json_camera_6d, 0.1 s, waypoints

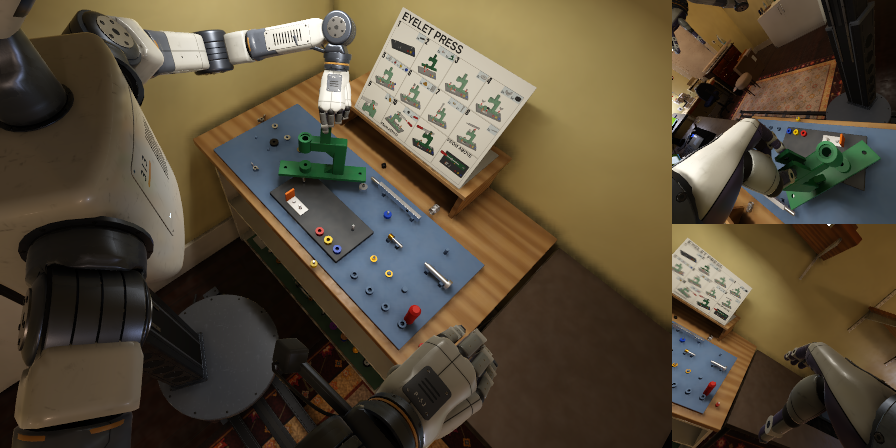R 114 175 459, 23 31 92, 77 -64 3, 96, tips 15 -12 123, 21 106 124, 4 106 125, -13 107 122, -28 104 102. L -24 -255 956, -5 51 86, 7 -85 52, 8, tips 16 -30 124, 16 -62 125, 7 -45 62, -10 -42 56, -22 -42 51. Base. Camera 961, 5 -52 -86
{"right": {"position": [0.114, 0.175, 0.459], "rotation": [-0.602, -0.700, 0.386, 0.766, -0.642, 0.030], "gripper": 0.096, "thumb": [0.015, -0.012, 0.123], "index": [0.021, 0.106, 0.124], "middle": [0.004, 0.106, 0.125], "ring": [-0.013, 0.107, 0.122], "little": [-0.028, 0.104, 0.102]}, "left": {"position": [-0.024, -0.255, 0.956], "rotation": [-0.996, -0.086, -0.006, 0.071, -0.853, 0.517], "gripper": 0.008, "thumb": [0.016, -0.030, 0.124], "index": [0.016, -0.062, 0.125], "middle": [0.007, -0.045, 0.062], "ring": [-0.010, -0.042, 0.056], "little": [-0.022, -0.042, 0.051]}, "base": [0.000, 0.000, 0.000]}

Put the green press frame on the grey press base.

{"right": {"position": [0.112, 0.178, 0.458], "rotation": [-0.599, -0.698, 0.393, 0.763, -0.646, 0.017], "gripper": 0.096, "thumb": [0.015, -0.012, 0.123], "index": [0.021, 0.106, 0.124], "middle": [0.004, 0.106, 0.125], "ring": [-0.013, 0.107, 0.122], "little": [-0.028, 0.104, 0.102]}, "left": {"position": [-0.017, -0.214, 0.919], "rotation": [-0.851, -0.471, 0.231, 0.522, -0.719, 0.459], "gripper": 0.000, "thumb": [0.019, -0.066, 0.107], "index": [0.022, -0.028, 0.107], "middle": [0.007, -0.045, 0.062], "ring": [-0.010, -0.042, 0.056], "little": [-0.021, -0.042, 0.051]}, "base": [0.000, 0.000, 0.000]}
